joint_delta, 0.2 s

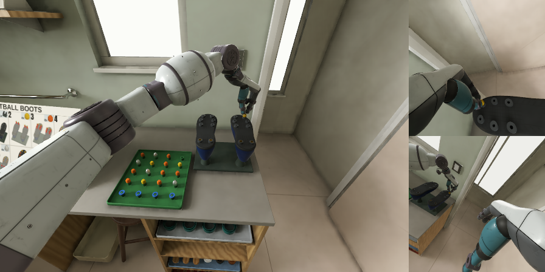R joints 105 82 -17 124 -84 110 -142, 469 -433 469, 0 0 -100, 100 0 0, 119, tips 21 -14 152, 30 130 154, 6 130 155. L joints 114 11 -67 64 81 -69 -12, 901 -147 189, 1 -1 -100, -48 88 -1, 0, tips 21 -47 154, 25 -68 156, 9 -54 93. Torso joints 369. Base. Head 3 36. Camera 243 5 514, 81 4 -59, 5 -100 0

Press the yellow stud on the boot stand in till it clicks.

Rt500500500i500500500 L499500500500499501500500t500495499i500506499m500500500 B500500500
